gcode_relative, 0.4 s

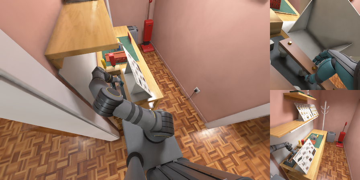R 462 171 96, -1 7 -100, 4 -100 -8, 45, tips 12 11 105, 18 68 106, 4 68 105. Base. Head -15 58. Camera 6 142 715, 51 -14 -85, -26 -97 0

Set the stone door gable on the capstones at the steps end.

G91 G1 X0.2 Y-1.0 Z34.4 A0.6 B-1.2 C5.5 S45.0
